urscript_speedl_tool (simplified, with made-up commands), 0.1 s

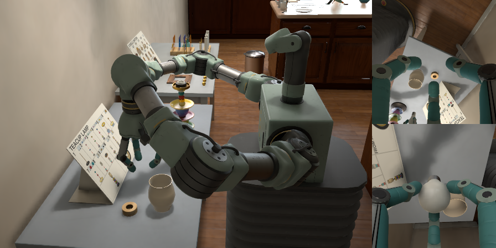R -172 692 1291, 0 100 0, 77 0 -64, 41, tips 0 -28 146, 25 14 146, -24 14 146. L -130 505 759, 0 100 0, -65 0 -76, 41, tips 0 28 146, 25 -15 146, -25 -15 146. Base. Camera 1704, -1 47 89, 100 3 0

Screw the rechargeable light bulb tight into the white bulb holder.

right: speedl(in_tool([0.232, -0.005, -0.150, 0.00, 0.01, -1.47]), a=5)
right: rq_move(208)
right: set_thumb([0.000, 0.000, 0.000])
right: set_index([0.000, 0.000, 0.000])
right: set_middle([0.000, 0.000, 0.000])
left: speedl(in_tool([-0.002, -0.003, -0.001, 0.00, 0.00, 0.00]), a=5)
left: rq_move(181)
left: set_thumb([0.000, 0.000, 0.000])
left: set_index([0.000, 0.000, 0.000])
left: set_middle([0.000, 0.000, 0.000])
set_base([0.000, 0.000, 0.00])
